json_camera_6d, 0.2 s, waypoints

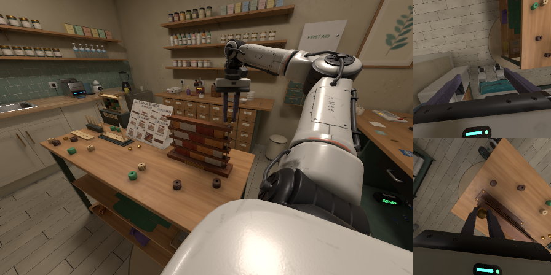R 101 -82 611, 0 88 48, -100 3 -5, 29. L -299 47 -12, 0 88 48, 45 -43 78, 128. Base. Head -63 29. Camera 527, 0 -88 -48
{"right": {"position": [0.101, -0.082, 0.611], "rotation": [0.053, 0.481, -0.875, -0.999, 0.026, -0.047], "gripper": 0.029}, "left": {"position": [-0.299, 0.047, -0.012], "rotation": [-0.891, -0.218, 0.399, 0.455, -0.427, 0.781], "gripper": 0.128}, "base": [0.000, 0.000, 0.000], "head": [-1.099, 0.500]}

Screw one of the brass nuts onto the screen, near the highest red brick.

{"right": {"position": [0.102, -0.081, 0.612], "rotation": [0.052, 0.481, -0.875, -0.999, 0.025, -0.046], "gripper": 0.019}, "left": {"position": [-0.299, 0.047, -0.012], "rotation": [-0.890, -0.218, 0.399, 0.455, -0.427, 0.781], "gripper": 0.128}, "base": [0.000, 0.000, 0.000], "head": [-1.098, 0.500]}
